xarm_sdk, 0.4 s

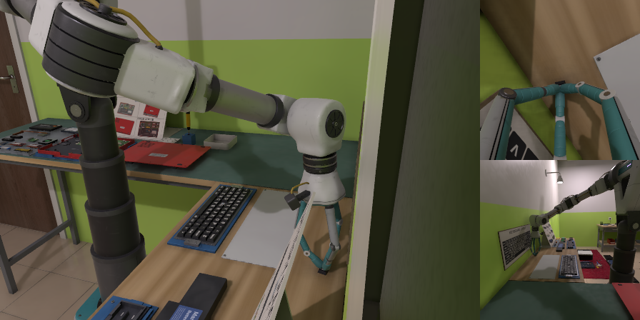R 634 -216 18, 9 -1 -100, -44 90 -5, 0, tips 0 -6 200, 5 3 201, -6 3 200. Base. Camera 628 -825 474, -24 90 -37, 97 25 -3
arm.set_servo_cartesian([633.7, -216.3, 18.3, -177.2, 4.6, -153.8])
arm.set_gripper_position(0)
arm.move_thumb(0.0, -6.0, 199.8)
arm.move_index(5.1, 3.2, 200.7)
arm.move_middle(-5.7, 3.5, 200.2)
base.move(0.0, 0.0, 0.0)

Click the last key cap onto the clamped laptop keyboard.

arm.set_servo_cartesian([615.4, -214.7, 13.7, -177.1, 4.7, -153.8])
arm.move_thumb(0.0, -1.0, 197.8)
arm.move_index(-2.9, -1.8, 196.7)
arm.move_middle(1.3, -0.5, 197.2)
